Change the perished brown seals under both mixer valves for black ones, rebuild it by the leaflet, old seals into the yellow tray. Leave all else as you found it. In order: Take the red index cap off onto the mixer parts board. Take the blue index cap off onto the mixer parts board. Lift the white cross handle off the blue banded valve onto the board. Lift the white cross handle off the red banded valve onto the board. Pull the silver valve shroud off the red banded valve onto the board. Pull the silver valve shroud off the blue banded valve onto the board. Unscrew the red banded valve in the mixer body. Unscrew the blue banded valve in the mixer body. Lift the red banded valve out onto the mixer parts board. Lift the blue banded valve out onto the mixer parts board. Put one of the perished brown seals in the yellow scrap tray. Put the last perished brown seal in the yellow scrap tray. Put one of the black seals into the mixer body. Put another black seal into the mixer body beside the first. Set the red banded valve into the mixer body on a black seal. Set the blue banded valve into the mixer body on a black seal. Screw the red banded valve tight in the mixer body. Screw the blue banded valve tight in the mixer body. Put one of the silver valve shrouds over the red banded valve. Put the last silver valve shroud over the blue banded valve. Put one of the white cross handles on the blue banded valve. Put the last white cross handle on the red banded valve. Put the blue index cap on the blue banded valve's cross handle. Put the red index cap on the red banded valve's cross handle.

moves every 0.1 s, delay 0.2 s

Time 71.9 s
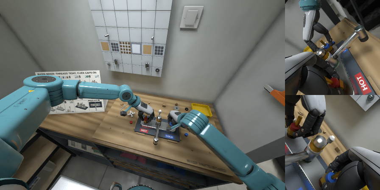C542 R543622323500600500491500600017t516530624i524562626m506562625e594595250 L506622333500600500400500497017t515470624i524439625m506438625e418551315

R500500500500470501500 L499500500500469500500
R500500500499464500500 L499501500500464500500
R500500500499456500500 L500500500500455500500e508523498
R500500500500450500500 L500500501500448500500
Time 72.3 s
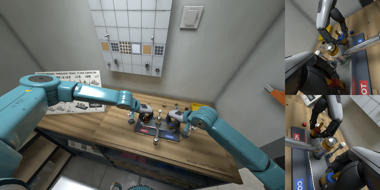C542 R543622323500600500453500588017t516530624i524562625m506562625e602589250 L506622332499600500409499459017t515470624i523439625m506437625e416550314

R500500500500446500500 L500500501500445500500
R500500500500444500500 L499500501500444500500e540522504
R500500500500444500500 L499500501500444500500
R500500500500456500500t500508498i499495499m500496499 L499500500501456501500t501492498i499504499m500505498
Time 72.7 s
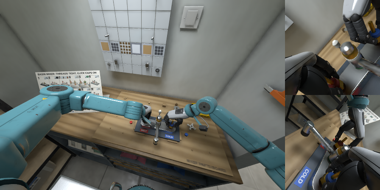C542 R543622324500600500403500526017t516530624i524562625m506562625e604581258 L506622333500600499468499405017t515470624i523439625m506437625e423561314

R500500500500477500500t500499500i500499500m500499500 L499500499501478501500t500499500i500499500m500499500
R500500500500505499500i500501500m500501500 L499500499500506501500t500501500e496495501
R500501499499534499500t499498500i500501500m500502500 L500500500500533500500t500501500i500498500m500498500
R500501500500551499500t500498500i500502500m500503500 L500501500500551500500t499502500i500498500m500498500e457479500
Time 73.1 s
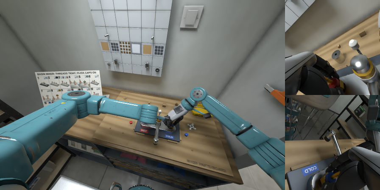C542 R543621323499600500403500478019t516529624i524563626m506562625e596576269 L506622332500600500516500401019t515471624i524437625m506436625e437567314

R500500500500556500500t500498500i500502500m500503500 L499500499500557500500t499502500i500497500m500497500
R500500499500556501500t500494500i499507500m500506500 L499500499500558500500t499506500i500493500m500494500
R499500499501556501500t500495500 L500500499499558500500t500504500i500494500e472471499
R499499500501550501500t500497500i499504500 L500499499499551499500e487464503
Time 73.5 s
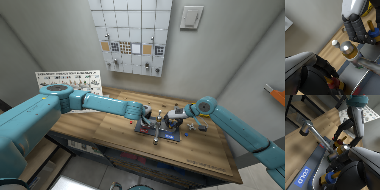C542 R543622324501600499408501538023t515527624i525565626m506566625e604580258 L506622333500600500457500410023t515473625i524435625m506434625e423560314

R500499501501539501500t500499500 L500498501500540498500
R500499500500531500500 L500498501500532498500
R499500500500529500500 L500499501500529499500
R500500500500528500500 L500499502500528500500
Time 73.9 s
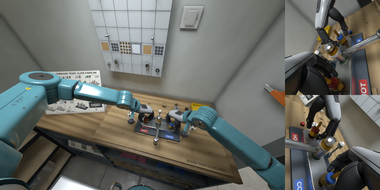C542 R543622324500600500460500592033t515523624i523571626m506571625e604587251 L506622332499600500406499466033t515477625i524429625m506429625e417548315

R500501500500528499500 L501500501500529500500e503513500
R499500500500529499500 L501499500500529499500e503528498
R499500500500530500500 L499500499500530500500e506532497
R500500500500537500500 L500500499500538500500
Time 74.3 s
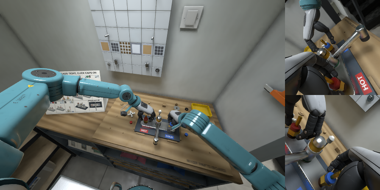C542 R543622324500600500502500600033t515523624i523571626m506571625e597592252 L506622333500600500400500508033t515477625i524429625m506429625e419546316

R500501500499547499500 L500501499500548500500
R499500500500538499500 L501500500500538499500
R499500499500517499500 L501500500500517500500
L500500500500504501500
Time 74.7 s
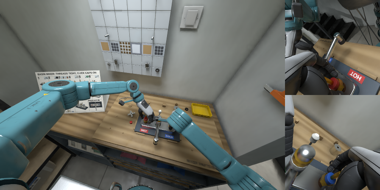C542 R543622323499600500556501583033t515523624i523571626m506571625e583598256 L506622332501600500421501561033t515477625i524429625m506429625e427557316

hold
hold
hold
hold
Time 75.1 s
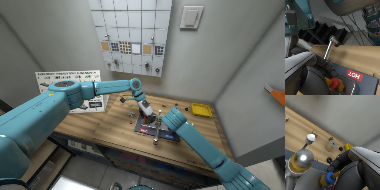C542 R543622323500600500563500578033t515523624i523571626m506571625e578598257 L506622333500600499426501567033t515477625i524429625m506429625e431557317

Rt500505500i500494500m500496500 Lt500494500i500503500m500504500
Rt500506500i500493500m500495500 Lt500493500i500505500m500505500
Ri500493500m500495500
Rt500505500i500493499m500495500 Lt500494500i500505500m500505500
Rt500504500i500498499m500495500 Lt500500499i500505500m500505500
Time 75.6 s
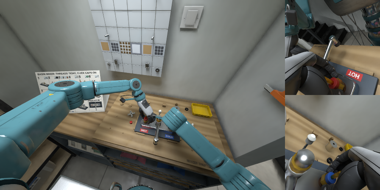C542 R543622323500600500562500578024t515527624i523566626m506567626e578598257 L506622333500600500426500567025t515473625i524433625m506433625e431557317

Rt500499500m500495500 Li500505500m500505500
Rt500499500m500494500 Lt500501499i500505500m501500500
Rt500506498i500495499m500498498 Lt501493499i500501500m500502499
Rt501513496i499492498m500495497 Lt501485497i499503499m500504498
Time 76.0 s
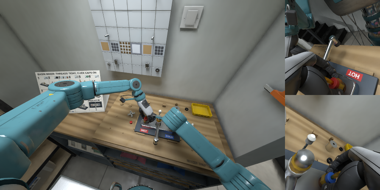C542 R543622323500600500562500578020t515528625i524564626m506563626e578598257 L506622333500600500426500567021t515473624i524437626m506437626e431557317

R499500500t502519494i499489497m500493495 Lt502482496i499505498m500507497
R499500500500493500500t501515496i498491498m500493497 L500500500500493500500t501486497i499505498m500506498
R500500501500473500500t501512497i499492498m500494498 L500500500500473500500i499506498m500507498e476494497
R500500501500456500500t501513497 L500500500501456500500m499507497
R500500500500457500500t502514496 L500500500500456500500t501485496i499506498m499508497e470481496
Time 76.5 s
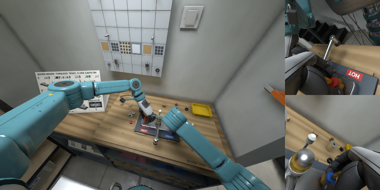C542 R543622323500600500559500580017t515530624i524563625m506561625e579598257 L506622333500600500423500564018t515470624i524438625m507437625e430557317

R500500500500464501500t502516495i498491497m499494497 L500500500500463499500t502483495i499507498m499509496
R500500500500467501500t503517495i498490497m499493497 L500500501500467499500t502481494i499508497m500510496
R500500500500468501500 L500500501500468499500e496482501
R500500500500470500500t503517495 L500500500499470500500
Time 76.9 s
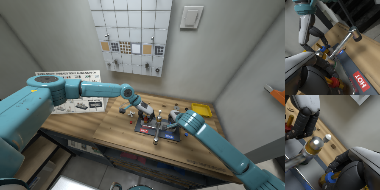C542 R543622324501600500504500600017t515530624i524563626m506561625e594594252 L506622333499600500401499510017t515470625i524438625m506437625e419550315

R500500500500471500500t502518494 L500500500499471500500
R500500500500469500500 L500500500500469500500
R500500500499462500500 L500500500500461500500
R500500500499454500500 L500500501500453500500
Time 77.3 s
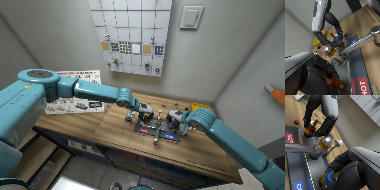C542 R543622323500600500460500592016t516530624i524563626m505561625e603588251 L506622332500600500406499467017t515470624i524439625m507437625e416547315

R500500500500448500500 L500500501500447499500e523524502
R500500500500446501500 L500500501501444500500
R500500500499444501500i497489496 L500500501500443500500
R500500499500445500500t500514496i498490497m500494498 L500500501500445500500t503484495i498506498m499509496e546521501
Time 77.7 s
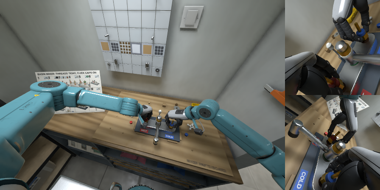C542 R543622324501600500413501549016t516531624i525563626m505561625e606580256 L506622333500600499446499416017t515470624i524439625m507437625e421557315

R499500499500462500500t500506499i499496499m500497499 L499500500500462501500t501493499i499502500m500504499
Rt500499500i501500500m500501500 Lt500501500i500499500m500499500
R500500499500514499500i500501500 L499500500500514501500i501499500
R500501500500540499500t500499500i500502500m500502500 L500500500500538501500t500501500i500498500m500498500e468485501
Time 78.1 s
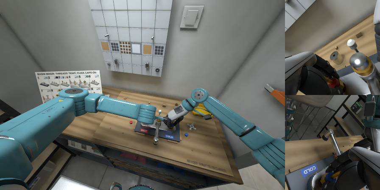C542 R543621323499600500402499479017t516530624i524563626m505561625e597575269 L506621332501600500515500401017t515470625i524438625m507437625e437565315

R500501500500553500500t500499500i500503500m500502500 L500500499500550500500t499501500i500498500m500497500
R500500500501556500500t501496500i500505500m500505500 L500500499500554500500t499503500i500495500m500495500e458478497
R500499499501555500500t500493500i500506500m501508500 L499500500500554500500t500505499i500493500m500494500
R499499500501554501500t500495500i499505500e503517479 L499500500499552500500i500495501
